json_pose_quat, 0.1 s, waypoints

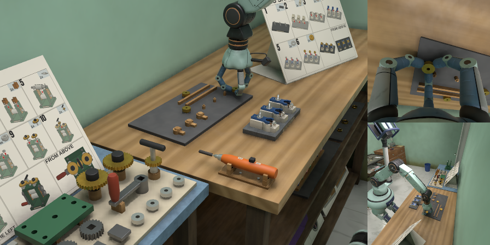R 547 -60 19, 2 -1 -100, 32 95 0, 21, tips 0 -19 132, 15 9 132, -16 9 132. Base. Camera -14 1125 584, 48 -75 -46, -85 -53 -2
{"arm": {"position": [0.547, -0.060, 0.019], "rotation": [0.009, 0.163, 0.987, -0.002], "gripper": 0.021, "thumb": [0.000, -0.019, 0.132], "index": [0.015, 0.009, 0.132], "middle": [-0.016, 0.009, 0.132]}, "base": [0.000, 0.000, 0.000]}

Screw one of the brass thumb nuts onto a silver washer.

{"arm": {"position": [0.517, -0.031, 0.039], "rotation": [0.005, -0.013, 1.000, -0.002], "gripper": 0.006, "thumb": [0.000, -0.016, 0.130], "index": [0.010, 0.006, 0.130], "middle": [-0.011, 0.007, 0.129]}}
